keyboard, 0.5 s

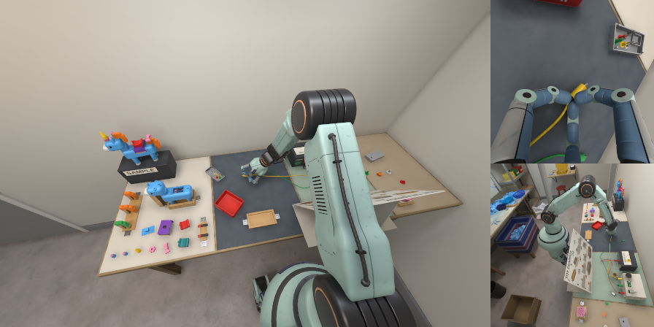R 13 725 495, -50 86 7, -31 -25 92, 6, tips 0 -10 132, 11 6 130, -8 6 132. Base. Camera 748, 0 78 62, 100 0 0

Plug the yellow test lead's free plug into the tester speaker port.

> r7 x6 thumb 0 2 -1 index -1 0 -1 middle 2 -1 -2
